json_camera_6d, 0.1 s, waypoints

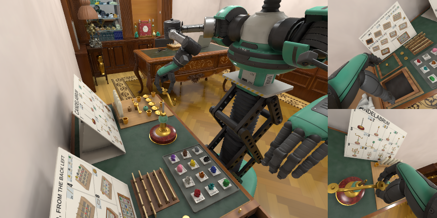R 5 -88 767, 0 84 54, -98 -10 15, 21, tips 15 28 124, 24 63 125, 5 65 125, -11 43 56, -22 42 51. L 262 95 346, 0 85 53, 91 -22 34, 96, tips 15 12 123, 21 -106 124, 4 -106 125, -13 -107 122, -28 -104 102. Base. Camera 579, 0 -85 -53
{"right": {"position": [0.005, -0.088, 0.767], "rotation": [-0.182, 0.532, -0.827, -0.983, -0.095, 0.155], "gripper": 0.021, "thumb": [0.015, 0.028, 0.124], "index": [0.024, 0.063, 0.125], "middle": [0.005, 0.065, 0.125], "ring": [-0.011, 0.043, 0.056], "little": [-0.022, 0.042, 0.051]}, "left": {"position": [0.262, 0.095, 0.346], "rotation": [-0.405, -0.482, 0.777, 0.914, -0.216, 0.342], "gripper": 0.096, "thumb": [0.015, 0.012, 0.123], "index": [0.021, -0.106, 0.124], "middle": [0.004, -0.106, 0.125], "ring": [-0.013, -0.107, 0.122], "little": [-0.028, -0.104, 0.102]}, "base": [0.000, 0.000, 0.000]}

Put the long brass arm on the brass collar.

{"right": {"position": [0.002, -0.080, 0.757], "rotation": [-0.195, 0.527, -0.827, -0.981, -0.105, 0.164], "gripper": 0.006, "thumb": [0.018, 0.053, 0.115], "index": [0.022, 0.050, 0.121], "middle": [0.005, 0.051, 0.119], "ring": [-0.011, 0.043, 0.055], "little": [-0.021, 0.041, 0.052]}, "left": {"position": [0.262, 0.094, 0.346], "rotation": [-0.407, -0.489, 0.772, 0.914, -0.216, 0.345], "gripper": 0.096, "thumb": [0.015, 0.012, 0.123], "index": [0.021, -0.106, 0.124], "middle": [0.004, -0.106, 0.125], "ring": [-0.013, -0.107, 0.122], "little": [-0.028, -0.104, 0.102]}, "base": [0.000, 0.000, 0.001]}
